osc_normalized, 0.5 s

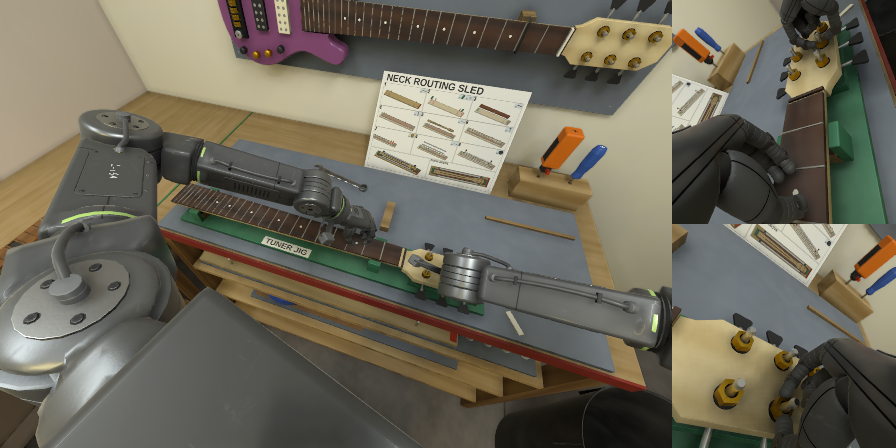R 477 -19 62, 0 1 -100, 99 -14 0, 6, tips 8 26 91, 16 51 93, 6 38 53, -8 36 47, -18 35 43. L 447 197 82, 0 0 -100, -73 68 0, 20, tips 13 -23 104, 17 -55 105, 3 -56 105, -11 -56 102, -23 -58 92. Base. Head 33 52. Camera 113 43 617, 51 34 -79, 55 -84 0

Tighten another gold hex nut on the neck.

[0.006, 0.004, 0.007, 0.003, -0.005, 0.024, 1.00, 0.008, 0.001, 0.000, 0.000, 0.000, 0.000, 0.000, 0.000, 0.000, 0.000, 0.000, 0.000, 0.000, 0.000, 0.000, 0.000, 0.000, 0.000, 0.000, 0.000, 0.000, 0.46, 0.000, 0.000, 0.000, 0.000, 0.000, 0.000, 0.000, 0.000, 0.000, 0.000, 0.000, 0.000, 0.000, 0.000, 0.000, 0.000, 0.000, 0.000, 0.000, 0.000]
